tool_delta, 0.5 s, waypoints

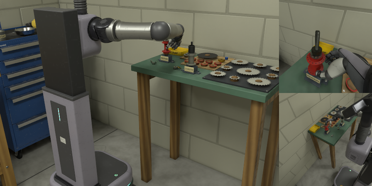R 167 437 1776, -48 77 42, 65 -1 76, 38, tips 13 14 105, 18 65 105, 4 65 105, -10 65 102. Base. Camera 1390, -1 38 92, 100 3 0

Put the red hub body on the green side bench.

R514499518500501500501t500500500i500499500m500499500r500500500 B500500500
